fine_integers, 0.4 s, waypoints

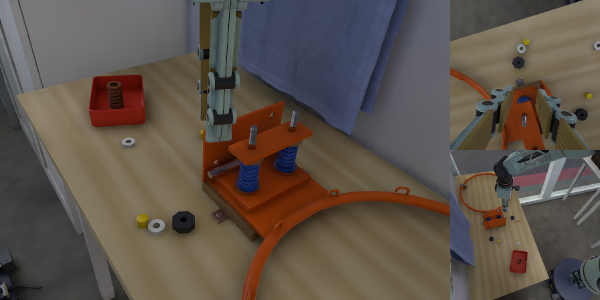R 670 613 193, 0 1 -100, -91 42 0, 41. Camera 1007 358 465, -61 50 -62, 60 80 5
66996,61297,19310,-16890,26433,118,4118

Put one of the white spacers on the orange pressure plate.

65272,52601,6532,-12381,28855,18,4117
